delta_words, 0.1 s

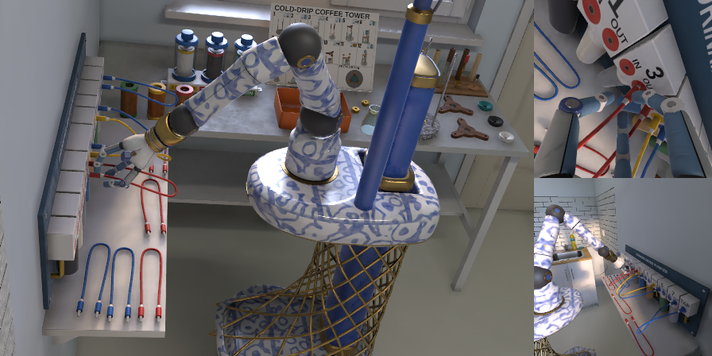R -242 1065 1376, -72 69 -7, -41 -33 85, 30, tips 0 -23 146, 20 12 146, -20 12 147. Base. Camera 1253, 9 59 80, 99 -14 0

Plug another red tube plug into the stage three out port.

R left 1 tipaway 1 ccw 2 tipleft 2 close 1t500499500i500499500m500500500
